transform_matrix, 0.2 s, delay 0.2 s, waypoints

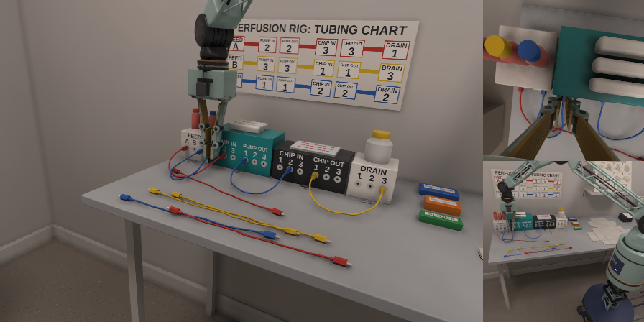R 850 -531 60, 0 0 -100, -100 -1 0, 12. Base. Camera 358 259 343, 42 -85 -32, -89 -46 6
matrix: 0.007 -1.000 -0.002 0.850 -1.000 -0.007 0.003 -0.531 -0.003 0.002 -1.000 0.060; gripper: 0.012
base: 0.000 0.000 0.000

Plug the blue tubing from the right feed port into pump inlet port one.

matrix: 0.005 -1.000 -0.004 0.850 -1.000 -0.005 0.001 -0.537 -0.001 0.004 -1.000 0.060; gripper: 0.000
